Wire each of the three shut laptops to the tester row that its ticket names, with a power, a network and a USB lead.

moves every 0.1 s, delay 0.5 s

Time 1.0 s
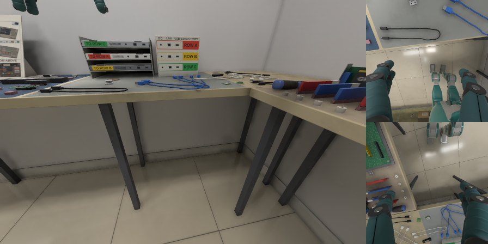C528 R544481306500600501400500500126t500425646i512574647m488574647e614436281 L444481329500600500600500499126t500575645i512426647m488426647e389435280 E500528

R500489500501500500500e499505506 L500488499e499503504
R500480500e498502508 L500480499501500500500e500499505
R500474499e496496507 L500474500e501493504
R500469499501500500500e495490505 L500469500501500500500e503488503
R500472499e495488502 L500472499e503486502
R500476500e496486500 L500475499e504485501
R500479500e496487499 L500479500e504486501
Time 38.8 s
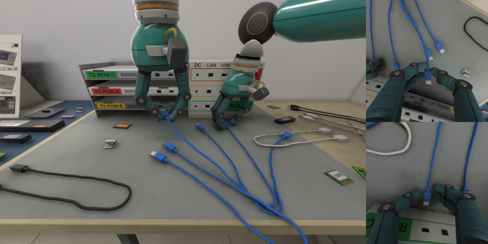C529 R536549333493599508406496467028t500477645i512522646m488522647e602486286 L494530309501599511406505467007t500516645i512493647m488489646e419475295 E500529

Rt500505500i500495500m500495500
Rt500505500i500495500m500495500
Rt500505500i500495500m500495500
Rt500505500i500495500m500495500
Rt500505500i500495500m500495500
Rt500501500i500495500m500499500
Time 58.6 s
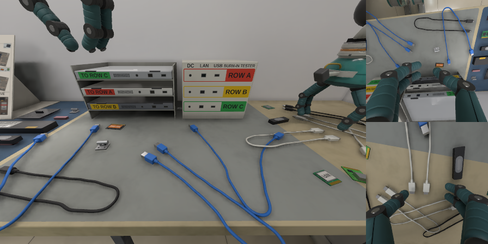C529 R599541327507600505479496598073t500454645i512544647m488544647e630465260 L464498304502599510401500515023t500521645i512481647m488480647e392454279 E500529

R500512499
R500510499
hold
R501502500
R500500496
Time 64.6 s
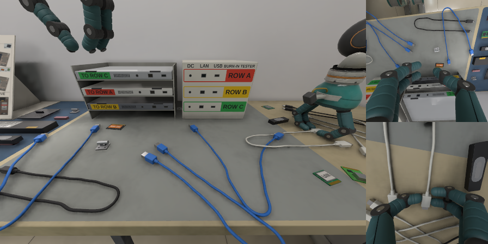C529 R599554326507600503479498598014t500483629i512515629m488513631e629471262 L464498304502599510401500515023t500521645i512481647m488480647e392454280 E500529

Rt500499501i500496501
Rt500503500i500499500m500498499
Rt500508497i500497498m500494497
Rt500512495i500494497m500491496
Rt500512494i500493496m500490495
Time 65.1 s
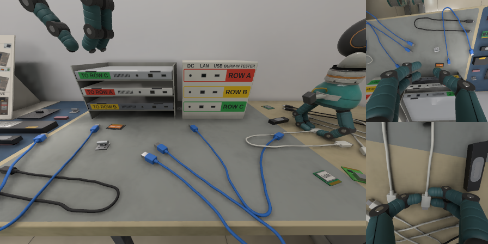C529 R599554327506600503479498598013t500482629i512510630m488514631e629471262 L464498304502599510401500515023t500521645i512481647m488480647e392454279 E500529

Rt500511495
Ri500492497
hold
hold
R500497500
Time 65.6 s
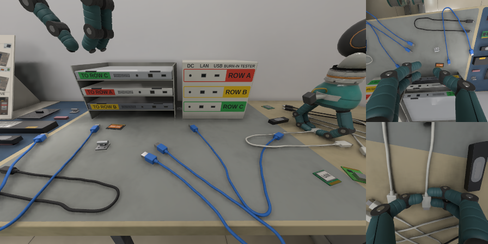C529 R599554327506600503479498598009t500484628i512508629m488513630e629471262 L464498304502599510401500515023t500521645i512481647m488480647e392454279 E500529

R500490500
R498482503500498500500
R494478504500497500500
R486473505500494500500
R479468505500491500500
R474465501500487500500
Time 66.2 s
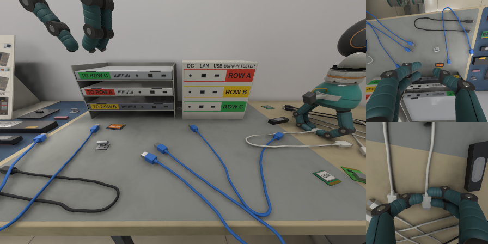C529 R599553326507600503479499598009t500485629i512508630m488513630e629470262 L464498304502599510401500515023t500521645i512481647m488480647e392454279 E500529

R472465496500486500500e495485506
R471465493500485500500
R471466493499485500500
R470467492499485500500
R469469491500484500500
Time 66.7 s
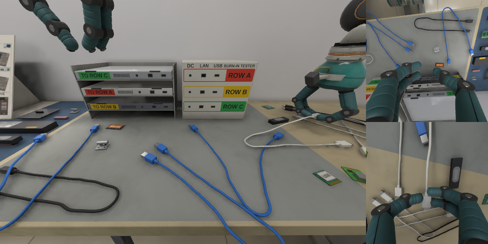C529 R593541328506600504470498596009t500485629i512508630m488513630e628467263 L464498304502599510401500515023t500521645i512481647m488480647e392454279 E500529

R466472489500483500500
R464476487499482500500
R463478486499482500500
R463478487500482500500e485490514
R462479487500481501500
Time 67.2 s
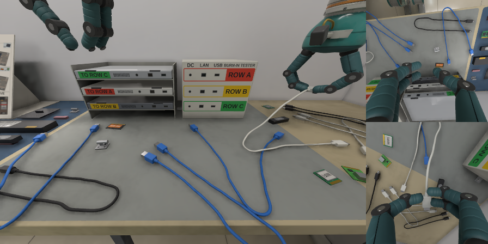C529 R578522325505600505445499584009t500485629i512508630m488513630e625460267 L464498304502599510401500515023t500521645i512481647m488480647e392454280 E500529

R461481486500480501500
R460488486499478500500
R458494486499476500500
R457499486500475500500
R459500486500476501500
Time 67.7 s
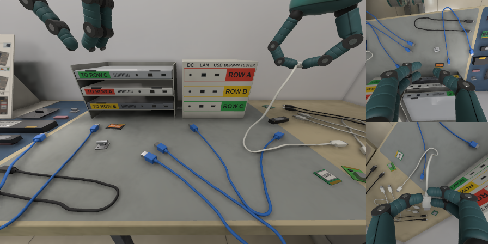C529 R558508318504600507421499561009t500485629i512508630m488513630e619455273 L464498304502599510401500515023t500521645i512481647m488480647e392454280 E500529

R466500488500480501500
R475500491500485501500e484498509
R487500496500492500500
hold
R500501500
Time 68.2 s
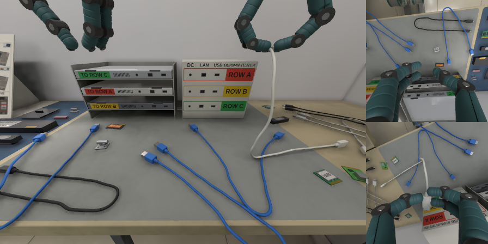C529 R536502311501600508403499524009t500485629i512508630m488513630e607454283 L464498304502599510401500515023t500521645i512481647m488480647e392454280 E500529

hold
hold
hold
hold
hold
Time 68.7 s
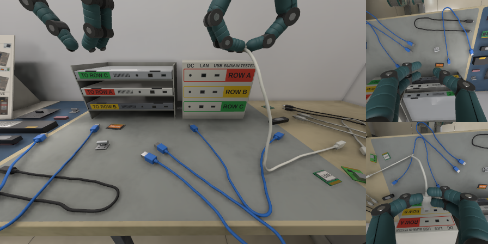C529 R525503307499600508400499501009t500485629i512508630m488513630e599454288 L464498304502599510401500515023t500521645i512481647m488480647e392454279 E500529

hold
hold
hold
hold
R502514512500499500500
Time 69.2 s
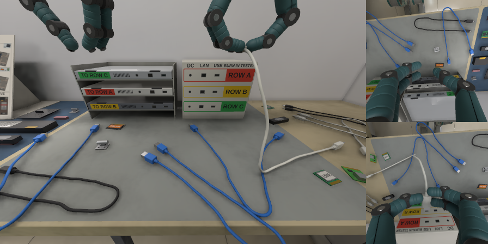C529 R525503307499600508400499501009t500485629i512508630m488513630e599454288 L464498304502599510401500515023t500521645i512481647m488480647e392454279 E500529

R505528525500497500500
R506536530500496500500
R505535529501496500500
R503540525
R502544520501498500500
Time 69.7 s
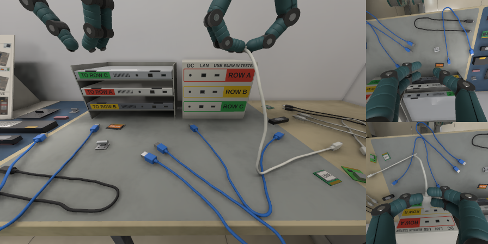C529 R525503307499600508400499501009t500485629i512508630m488513630e599454288 L464498304502599510401500515023t500521645i512481647m488480647e392454279 E500529

R501547515
R500544513e496520502
R500534513
R500524513
R500515511
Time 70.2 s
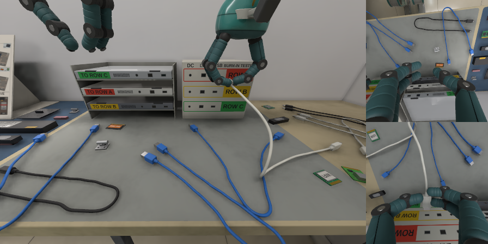C529 R527521321499600508400499496009t500485629i512508630m488513630e598465289 L464498304502599510401500515023t500521645i512481647m488480647e392454279 E500529

R500510509
R500505505
hold
hold
hold
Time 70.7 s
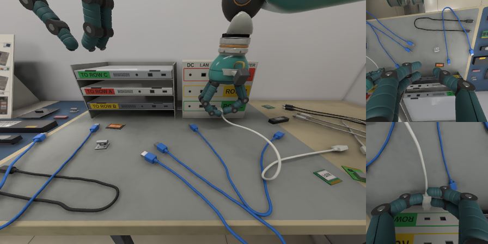C529 R528541329499600508400499494009t500485629i512508630m488513630e595475291 L464498304502599510401500515023t500521645i512481647m488480647e392454280 E500529

hold
hold
E499500
E484500
E455500
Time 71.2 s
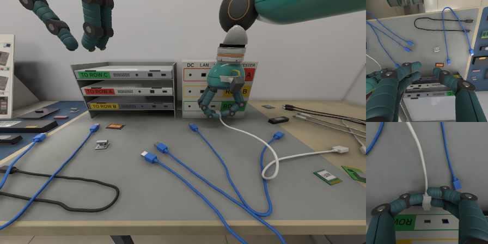C529 R528543331499600508400499494009t500485629i512508630m488513630e594476291 L464498304502599510401500515023t500521645i512481647m488480647e392454280 E500529

E422500
E398500
E392500
E407500
E438500
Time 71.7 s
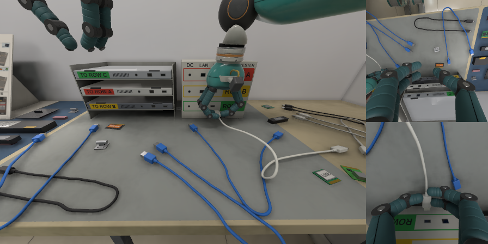C529 R526543331498600508400499493009t500485629i512508630m488513630e594476292 L463498304502599510401500514023t500521645i512481647m488480647e392454278 E499529

hold
hold
hold
hold
hold
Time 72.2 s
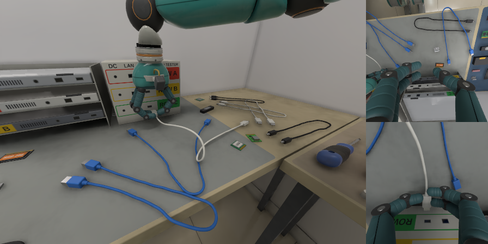C529 R472543330495600506417499445009t500485629i512508630m488513630e550476329 L431498275496599510407500463023t500521645i512481647m488480647e381454217 E470529

hold
R496500504499500500500
R493499508
R492499510499501500500
R492499509
R493499508
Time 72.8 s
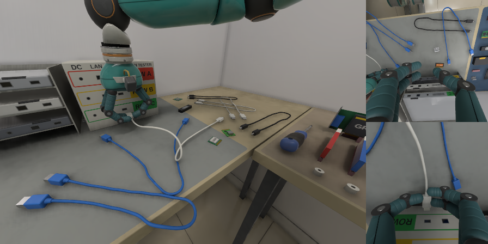C529 R465543327494600506421499439009t500485629i512508630m488513630e542476332 L427498270496599510410500457023t500521645i512481647m488480647e382454208 E466529

R495499507
R497500504
hold
R500500500
hold
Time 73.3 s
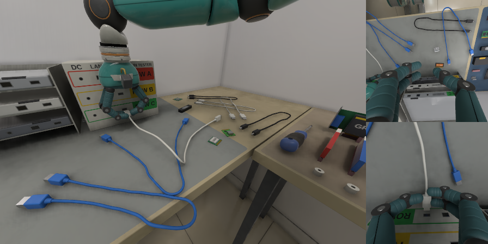C529 R461543332494600504420498440009t500485629i512508630m488513630e539477331 L427498270496599509410500457023t500521645i512481647m488480647e382454208 E466529

hold
R500500501500500501500
hold
R499500502
R498500503
R498500504
R498499504
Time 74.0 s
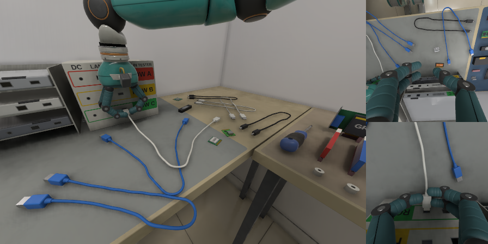C529 R460543333494600505420498440009t500485629i512508630m488513630e538477331 L427498270496599510410500457023t500521645i512481647m488480647e382454208 E466529

R498499504t500512494i500492496m500489495
R497499504
R498499504
hold
hold
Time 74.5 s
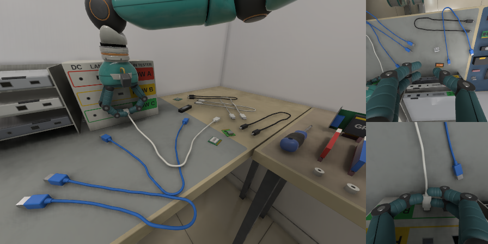C529 R459543334493600505420497440009t500485629i512508630m488513630e538477331 L427498270496599509410500457023t500521645i512481647m488480647e382454208 E466529

Rt500514491i500489494m500486493
Rt500519487i500485491m500482490
R497499505t500520486i500484490m500481489
R497499506
R496499506
